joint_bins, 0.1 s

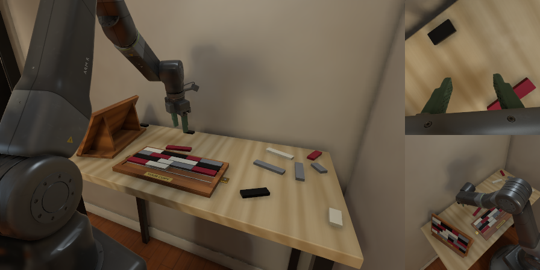R joints -19 39 81 -3 48 41, 615 116 66, 18 3 -98, -34 -93 -9, 60. Torso joints 408. Base. Camera -20 -363 342, 80 47 -37, 51 -86 0

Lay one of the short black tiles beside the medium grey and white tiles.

128 137 112 128 135 107 139 128 128 128 128
